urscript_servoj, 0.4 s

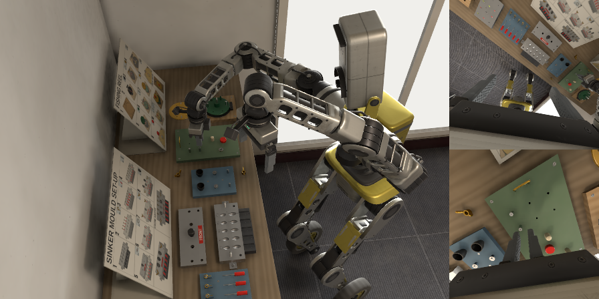R joints 75 78 -81 101 -94 85 -118, 399 -415 888, -1 0 -100, -63 -78 1, 16. L joints 143 -5 -125 34 -30 116 -144, 447 41 1303, 0 0 -100, 0 -100 0, 110. Torso joints 388. Base. Camera 861 649 2166, -31 -58 -76, -86 50 -3
servoj([1.3118, 1.3647, -1.4193, 1.7710, -1.6419, 1.4868, -2.0527]) # right
rq_move(217) # right
servoj([2.4980, -0.0830, -2.1765, 0.6012, -0.5312, 2.0161, -2.5104]) # left
rq_move(0) # left
set_torso([0.388])
set_base([0.000, 0.000, 0.0000])

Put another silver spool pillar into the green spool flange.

servoj([1.2893, 1.3349, -1.4300, 1.7471, -1.6574, 1.4506, -2.0451]) # right
set_base([0.000, 0.000, 0.0002])
